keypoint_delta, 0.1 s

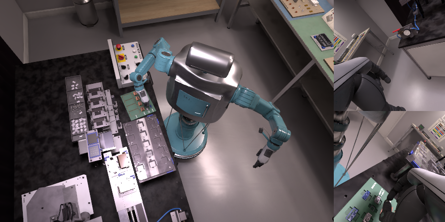R -70 1404 755, 0 100 0, 43 0 -90, 0, tips 18 35 107, 19 56 108, 6 44 68. L 581 1210 305, 0 100 0, 44 0 90, 39, tips 15 -10 124, 15 -84 125, 6 -44 74. Base. Camera 1634, 5 89 44, 100 -6 0

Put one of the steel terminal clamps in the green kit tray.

R502521502498500505502500496t500503498i500497499m500500500 L500500500502500504498500496t499501500i500501500m500500500 B500500500
